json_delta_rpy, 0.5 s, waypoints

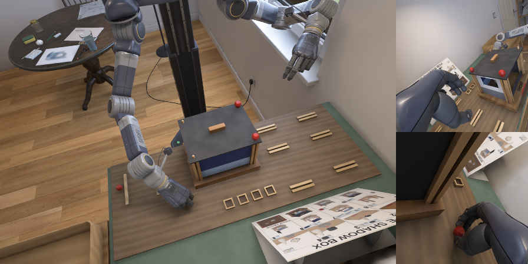R 632 -196 881, 0 1 -100, 71 70 0, 16, tips 15 32 124, 24 64 125, 5 61 124, -10 40 62, -21 40 56. L 414 297 1156, 13 -39 -91, -76 55 -35, 38, tips 15 -20 124, 24 -73 125, 6 -74 126, -10 -40 66, -22 -39 60. Base. Camera 953 -127 1708, -59 7 -80, 27 95 -12

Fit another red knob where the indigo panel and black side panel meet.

{"right": {"position": {"x": -1.0, "y": 1.4, "z": 69.3}, "rotation": {"roll": 0.0, "pitch": 0.0, "yaw": -5.6}, "grip": 0.01, "thumb": {"thumb_x": 1.7, "thumb_y": 13.7, "thumb_z": -4.5}, "index": {"index_x": -1.8, "index_y": -8.4, "index_z": -2.6}, "middle": {"middle_x": 0.5, "middle_y": -5.0, "middle_z": -1.8}, "ring": {"ring_x": 0.1, "ring_y": 0.4, "ring_z": -4.1}, "little": {"little_x": -0.2, "little_y": 0.5, "little_z": -3.3}}, "left": {"position": {"x": 0.0, "y": 0.2, "z": -0.3}, "thumb": {"thumb_x": 0.2, "thumb_y": 0.2, "thumb_z": 0.0}, "index": {"index_x": 0.0, "index_y": -0.1, "index_z": 0.0}, "middle": {"middle_x": 0.0, "middle_y": -0.1, "middle_z": 0.0}, "ring": {"ring_x": 0.0, "ring_y": 0.0, "ring_z": 0.1}, "little": {"little_x": 0.1, "little_y": 0.0, "little_z": -0.6}}, "base": {"forward": 0.3, "left": 0.2, "turn_left": 0.0}}
